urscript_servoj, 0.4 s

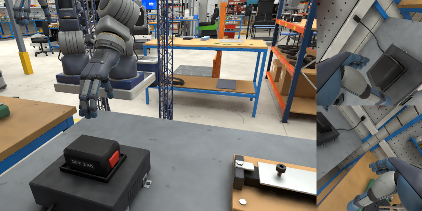R joints -35 -12 -1 118 -28 46 49, 537 34 363, 0 0 -100, 100 0 0, 81, tips 13 -10 103, 18 89 104, 3 90 105, -11 90 102. L joints 30 29 0 95 41 28 -62, 737 366 199, 1 0 -100, -100 0 -1, 81, tips 12 10 103, 18 -89 104, 3 -90 105, -11 -90 102. Torso joints 603. Camera 1099 637 386, -86 -31 -41, -33 95 -2
servoj([-0.6179, -0.2114, -0.0186, 2.0588, -0.4954, 0.8021, 0.8562]) # right
rq_move(0) # right
set_thumb([0.013, -0.010, 0.103]) # right
set_index([0.018, 0.089, 0.104]) # right
set_middle([0.003, 0.090, 0.105]) # right
set_ring([-0.011, 0.090, 0.102]) # right
servoj([0.5174, 0.5127, -0.0020, 1.6647, 0.7192, 0.4845, -1.0848]) # left
rq_move(0) # left
set_thumb([0.012, 0.010, 0.103]) # left
set_index([0.018, -0.089, 0.104]) # left
set_middle([0.003, -0.090, 0.105]) # left
set_ring([-0.011, -0.090, 0.102]) # left
set_torso([0.603])

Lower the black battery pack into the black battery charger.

servoj([0.5512, 0.4404, 0.0061, 1.7387, 0.7257, 0.4990, -1.1132]) # left
set_index([0.018, -0.090, 0.104]) # left
set_middle([0.003, -0.091, 0.105]) # left
